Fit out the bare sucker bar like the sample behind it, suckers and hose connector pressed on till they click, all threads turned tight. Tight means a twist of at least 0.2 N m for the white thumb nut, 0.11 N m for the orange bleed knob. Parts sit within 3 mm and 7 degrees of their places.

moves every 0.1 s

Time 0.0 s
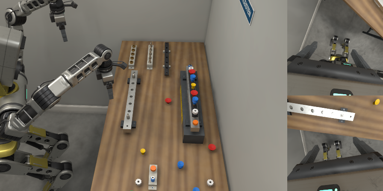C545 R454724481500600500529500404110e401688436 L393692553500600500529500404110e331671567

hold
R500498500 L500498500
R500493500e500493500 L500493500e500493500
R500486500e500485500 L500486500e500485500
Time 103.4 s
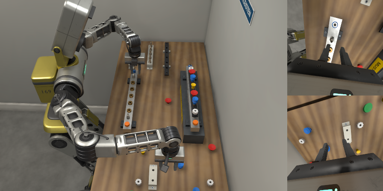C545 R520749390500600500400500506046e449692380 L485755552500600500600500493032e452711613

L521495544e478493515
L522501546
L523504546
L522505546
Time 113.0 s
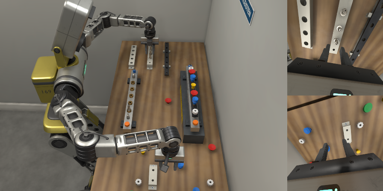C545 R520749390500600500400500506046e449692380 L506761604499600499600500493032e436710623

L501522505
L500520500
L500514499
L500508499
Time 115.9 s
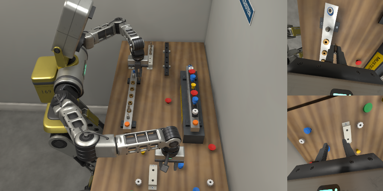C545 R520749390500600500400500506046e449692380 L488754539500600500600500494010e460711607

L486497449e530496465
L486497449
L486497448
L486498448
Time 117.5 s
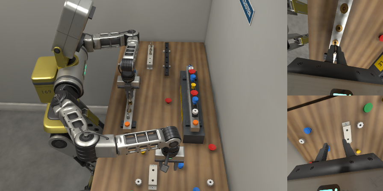C545 R520749390500600500400500506046e449692380 L477755499500600500600500494010e479710571

L500505501
L500508501
L500509500
L500510500
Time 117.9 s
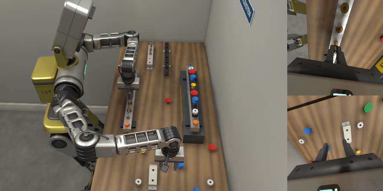C545 R520749390500600500400500506046e449692380 L477758500500600500600500494010e479712571

L500511500
L500511500
L500510500
L500506500
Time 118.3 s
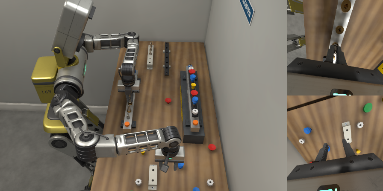C545 R520749390500600500400500506046e449692380 L477763500500600500600500494010e479714571

hold
hold
L500501500500500500513
hold
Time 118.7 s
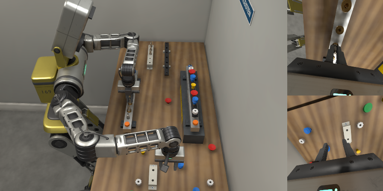C545 R520749390500600500400500506046e449692380 L477763500500600500600500494023e479714572

hold
hold
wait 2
L500484500
L501470502500500500509
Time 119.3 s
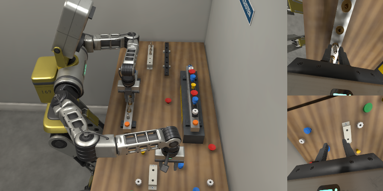C545 R520749390500600500400500506046e449692380 L477761500500600500600500494023e479713571

L503473511
L506485524
L509494539
L512499549
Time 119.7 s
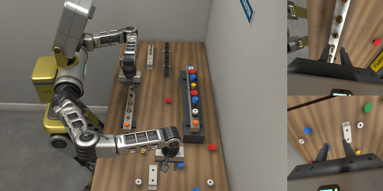C545 R520749390500600501400500506046e449692380 L479753509500600500600500494032e477709581

L513501554
L514502555
L514503555
L514503555
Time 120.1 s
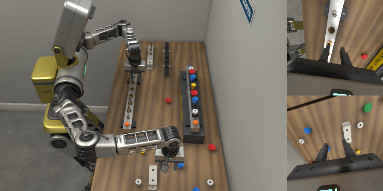C545 R520749390500600501400500506046e449692380 L485754533500600500600500494032e465711601

L514503554
L514503554
L513503555
L513502555
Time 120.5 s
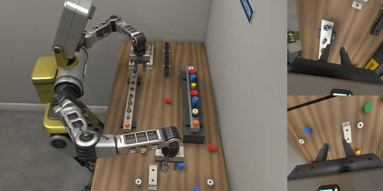C545 R520749390500600501400500506046e449692380 L491755556500600500600500494032e450711615

L514502555e472494518
L514503554
L514503554
L514503555
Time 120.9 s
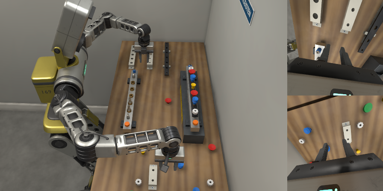C545 R520749390500600501400500506046e449692380 L497756579500600500600500494032e439710621

L514502555
L513503554
L513504554
L513505552
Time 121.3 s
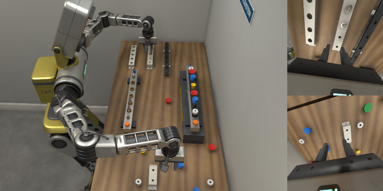C545 R520749390500600500400500506046e449692380 L503758603499600499600501494032e435710623

L511508542
L508512530
L504518516
L502523505
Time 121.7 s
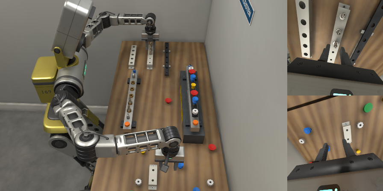C545 R520749390500600500400500506046e449692380 L507763616500600499600500494032e435711623

L500520500
L500514499
L500507500
L500503500
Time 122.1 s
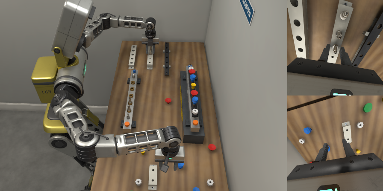C545 R520749390500600500400500506046e449692380 L507769616500600500600500493032e435713623

hold
hold
L500500500500500500468
hold
hold
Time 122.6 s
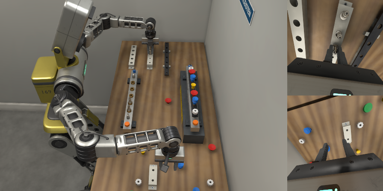C545 R520749390500600500400500506046e449692380 L507769617500600500600500493011e435713623

hold
hold
hold
L500484500
L500469498
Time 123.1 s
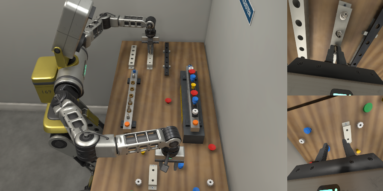C545 R520749390500600500400500506046e449692380 L507765617500600500600500494010e435712623

L497470488
L493481475
L490489461e498495501
L486494450e501495500
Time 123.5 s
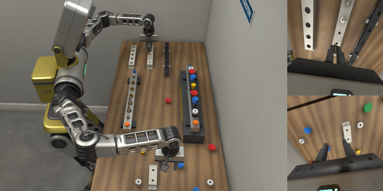C545 R520749390500600500400500506046e449692380 L503757604500600500600500494010e434710624

L485496445
L485497444
L485497444
L484497444
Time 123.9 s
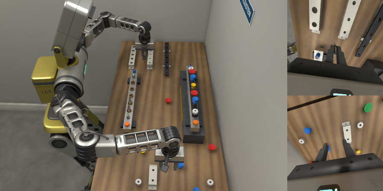C545 R520749390500600500400500506046e449692380 L496756580500600500600500493010e437710622

L484497444
L485497444
L485497444
L485497444
